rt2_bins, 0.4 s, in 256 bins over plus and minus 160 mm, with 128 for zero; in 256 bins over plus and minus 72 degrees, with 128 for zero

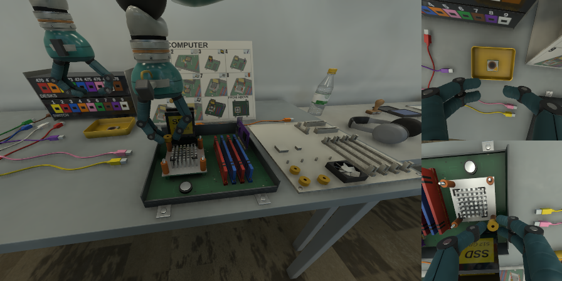R 485 45 73, 1 0 -100, 3 100 0, 17, tips 0 -18 145, 12 16 147, -12 17 147. L 648 263 127, 9 1 -100, 6 -100 -1, 33, tips 0 26 130, 12 -24 131, -12 -25 131. Base. Head -8 33. Camera 196 -13 237, 83 -12 -54, -14 -99 0

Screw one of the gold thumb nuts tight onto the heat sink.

0 129 128 128 128 129 175 255 128 131 128 128 124 128 128 124 128 128 128 128 128 128 128 188 128 128 128 128 128 128 128 128 128 128 128 128 128 128
